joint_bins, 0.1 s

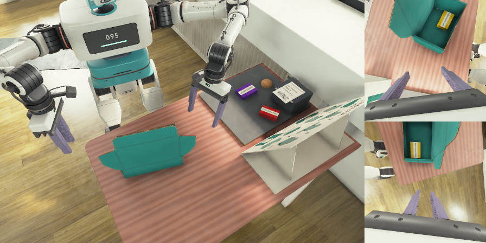R joints 108 39 -84 84 98 -105 -31, 520 -225 951, 9 0 -100, 97 -22 9, 34. L joints 113 56 -106 100 108 -77 -19, 496 243 858, 13 -23 -97, -87 -50 0, 107. Torso joints 205. Base. Camera 1029 -5 1608, -57 18 -80, 33 94 -3

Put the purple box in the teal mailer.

127 128 128 128 128 129 128 67 131 148 125 138 119 126 148 212 129 128 128 128
